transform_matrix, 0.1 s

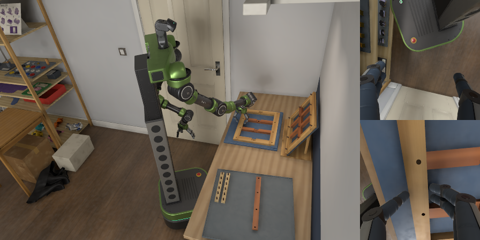R 547 95 830, 1 -3 -100, 87 -49 2, 39, tips 0 -29 145, 12 27 146, -12 26 147. L 90 216 684, 7 -3 -100, -92 39 -7, 126, tips 0 75 145, 12 -74 147, -12 -74 147. Base. Camera -7 -1561 2205, 3 80 -60, 98 -14 -13
right matrix: 0.492 0.871 0.010 0.547 0.870 -0.491 -0.031 0.095 -0.022 0.024 -0.999 0.830; gripper: 0.039; thumb: 0.000 -0.029 0.145; index: 0.012 0.027 0.146; middle: -0.012 0.026 0.147
left matrix: -0.389 -0.919 0.068 0.090 -0.921 0.388 -0.030 0.216 0.001 -0.074 -0.997 0.684; gripper: 0.126; thumb: 0.000 0.075 0.145; index: 0.012 -0.074 0.147; middle: -0.012 -0.074 0.147
base: 0.000 0.000 0.000

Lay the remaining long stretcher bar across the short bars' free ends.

right matrix: 0.391 0.920 0.032 0.559 0.920 -0.390 -0.032 0.083 -0.017 0.042 -0.999 0.862; gripper: 0.046; thumb: 0.000 -0.032 0.146; index: 0.012 0.032 0.146; middle: -0.012 0.031 0.147
left matrix: -0.389 -0.919 0.067 0.090 -0.921 0.388 -0.030 0.216 0.001 -0.074 -0.997 0.684
